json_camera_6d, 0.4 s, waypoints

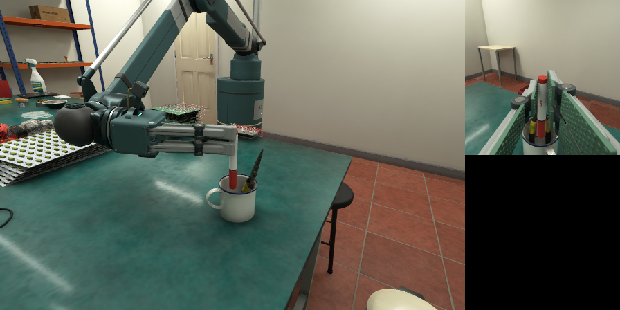R -16 -35 492, 100 9 0, -4 39 -92, 16. Camera 346, 2 -92 -39
{"arm": {"position": [-0.016, -0.035, 0.492], "rotation": [0.081, -0.915, -0.396, -0.040, 0.394, -0.918], "gripper": 0.016}}

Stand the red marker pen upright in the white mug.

{"arm": {"position": [-0.017, 0.009, 0.511], "rotation": [0.091, -0.917, -0.389, -0.041, 0.387, -0.921], "gripper": 0.006}}
